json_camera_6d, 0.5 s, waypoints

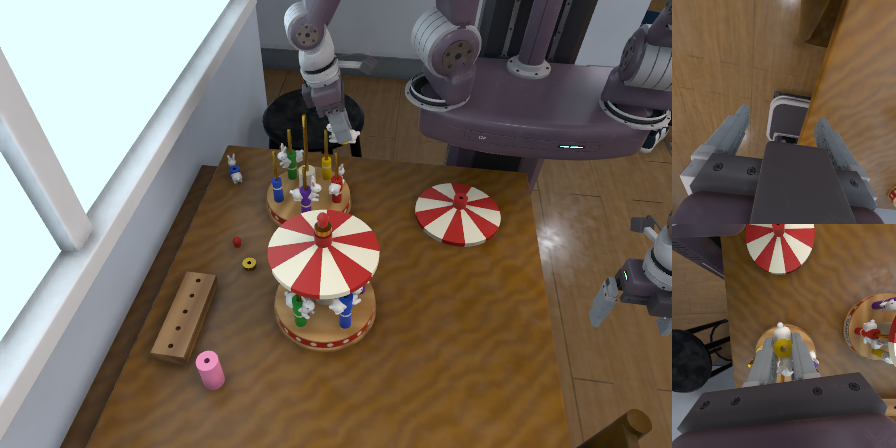R 14 -184 1011, 30 66 69, 1 72 -69, 24. L 470 154 818, 0 68 73, -99 -11 11, 94. Base. Camera 829, 0 -68 -73
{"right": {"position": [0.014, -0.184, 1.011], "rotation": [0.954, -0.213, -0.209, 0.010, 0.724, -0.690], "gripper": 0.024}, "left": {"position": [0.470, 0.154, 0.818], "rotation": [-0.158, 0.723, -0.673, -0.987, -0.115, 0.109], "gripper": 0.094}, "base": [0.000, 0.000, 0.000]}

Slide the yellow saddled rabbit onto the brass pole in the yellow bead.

{"right": {"position": [-0.021, -0.232, 1.058], "rotation": [0.769, 0.164, -0.617, -0.576, 0.595, -0.560], "gripper": 0.000}, "left": {"position": [0.470, 0.153, 0.817], "rotation": [-0.158, 0.722, -0.673, -0.987, -0.115, 0.109], "gripper": 0.094}, "base": [0.000, 0.000, 0.000]}
